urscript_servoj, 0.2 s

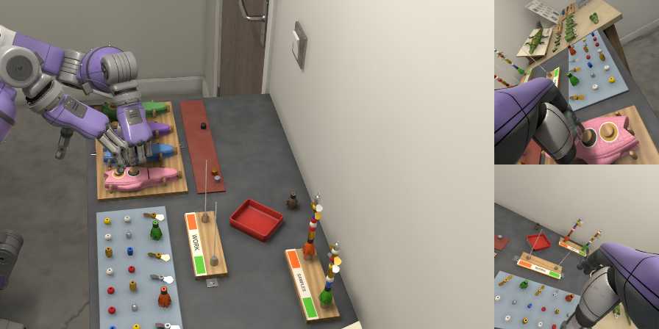R joints 129 59 -61 107 -103 98 -136, 521 -255 302, 0 0 -100, 100 0 0, 96, tips 15 -12 123, 21 106 124, 4 106 125, -13 107 122. L joints 84 22 -43 100 60 -85 -4, 534 -1 80, 0 0 -100, -50 86 -1, 0, tips 22 -46 81, 17 -49 125, 6 -44 75, -10 -40 66. Torso joints 380. Base. Camera 828 -1165 1088, -2 76 -65, 100 7 6
servoj([2.2433, 1.0234, -1.0623, 1.8634, -1.7932, 1.7108, -2.3822]) # right
rq_move(0) # right
set_thumb([0.015, -0.012, 0.123]) # right
set_index([0.021, 0.106, 0.124]) # right
set_middle([0.004, 0.106, 0.125]) # right
set_ring([-0.013, 0.107, 0.122]) # right
servoj([1.4634, 0.3756, -0.7479, 1.7508, 1.0474, -1.4860, -0.0783]) # left
rq_move(255) # left
set_thumb([0.022, -0.046, 0.081]) # left
set_index([0.017, -0.049, 0.125]) # left
set_middle([0.006, -0.044, 0.075]) # left
set_ring([-0.010, -0.040, 0.066]) # left
set_torso([0.380])
set_base([0.000, 0.000, 0.0000])

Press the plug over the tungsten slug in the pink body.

servoj([2.2437, 1.0227, -1.0623, 1.8639, -1.7933, 1.7115, -2.3814]) # right
servoj([1.3792, 0.4225, -0.6936, 1.8150, 1.0539, -1.3782, -0.1128]) # left
set_thumb([0.021, -0.044, 0.080]) # left
set_index([0.017, -0.048, 0.125]) # left
set_middle([0.006, -0.044, 0.074]) # left
set_base([0.000, 0.000, 0.0003])
